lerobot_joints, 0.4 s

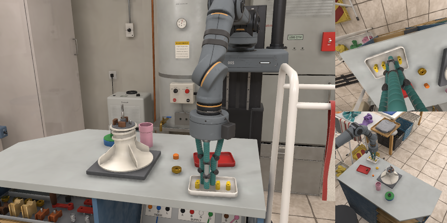R joints -6 16 71 74 -11 39 -48, 655 -62 25, 0 -1 -100, 47 -88 1, 14. Torso joints 878. Camera 1385 13 436, -93 -23 -28, -24 97 -2
{"j1.pos": -5.8, "j2.pos": 15.7, "j3.pos": 71.5, "j4.pos": 74.2, "j5.pos": -10.7, "j6.pos": 39.5, "j7.pos": -47.9, "grip.pos": 11, "t1.pos": 878.0}

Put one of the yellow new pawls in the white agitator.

{"j1.pos": -5.4, "j2.pos": 16.0, "j3.pos": 62.6, "j4.pos": 79.4, "j5.pos": -11.8, "j6.pos": 43.8, "j7.pos": -50.0, "grip.pos": 8, "t1.pos": 878.0}
